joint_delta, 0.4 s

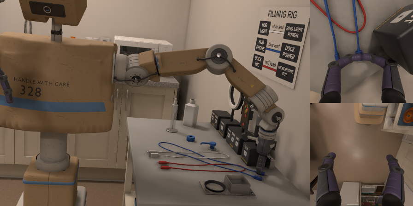R joints 149 -2 -128 75 -73 65 67, 391 -120 297, 0 0 -100, 0 100 0, 126, tips 0 -74 146, 0 74 147. L joints -26 112 -37 64 -40 37 46, 146 766 9, -12 8 -99, -81 57 14, 0, tips 0 8 131, 0 -5 131. Torso joints 493. Base. Camera 1208 183 533, -95 15 -26, 12 99 11

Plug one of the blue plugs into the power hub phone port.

R500500500500500500500500 L554478467479513536478501t500498498i500504498 B500500500
